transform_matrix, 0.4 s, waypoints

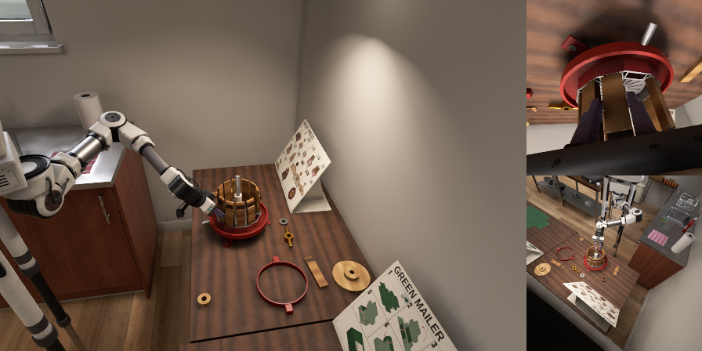R 752 -123 915, 60 2 -80, -3 100 0, 36. Base. Camera 302 -956 1730, 52 64 -57, 79 -62 2
matrix: -0.801 -0.029 0.599 0.752 -0.023 1.000 0.018 -0.123 -0.599 0.001 -0.801 0.915; gripper: 0.036
base: 0.000 0.000 0.000

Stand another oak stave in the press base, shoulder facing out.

matrix: -0.800 -0.049 0.597 0.718 -0.048 0.999 0.018 -0.121 -0.598 -0.014 -0.802 0.938; gripper: 0.047
